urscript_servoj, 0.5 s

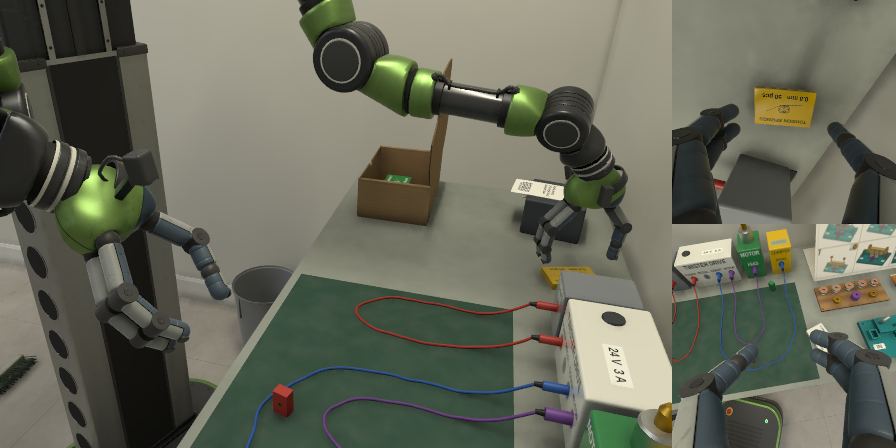R joints 27 -15 125 59 -102 49, 462 -238 212, 68 18 -71, 26 -97 1, 56, tips 0 -37 145, 12 36 147, -12 36 147. L joints 13 27 60 -21 -51 -147, 666 387 60, 0 1 -100, 79 61 0, 98, tips 0 58 145, 12 -57 147, -12 -57 147. Torso joints 739. Base. Camera 800 -490 504, -52 72 -45, 81 59 2
servoj([0.4720, -0.2566, 2.1790, 1.0309, -1.7845, 0.8468]) # right
rq_move(141) # right
set_thumb([0.000, -0.037, 0.145]) # right
set_index([0.012, 0.036, 0.147]) # right
set_middle([-0.012, 0.036, 0.147]) # right
servoj([0.2267, 0.4683, 1.0403, -0.3594, -0.8887, -2.5742]) # left
rq_move(58) # left
set_thumb([0.000, 0.058, 0.145]) # left
set_index([0.012, -0.057, 0.147]) # left
set_middle([-0.012, -0.057, 0.147]) # left
set_torso([0.739])
set_base([0.000, 0.000, 0.0000])

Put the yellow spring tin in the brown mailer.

rq_move(140) # right
set_index([0.012, 0.037, 0.147]) # right
set_middle([-0.012, 0.037, 0.147]) # right
servoj([0.2268, 0.4931, 0.9129, -0.3938, -0.7920, -2.5227]) # left
rq_move(54) # left
set_thumb([0.000, 0.059, 0.145]) # left
set_index([0.012, -0.058, 0.147]) # left
set_middle([-0.012, -0.058, 0.147]) # left
set_base([0.000, 0.000, -0.0005])
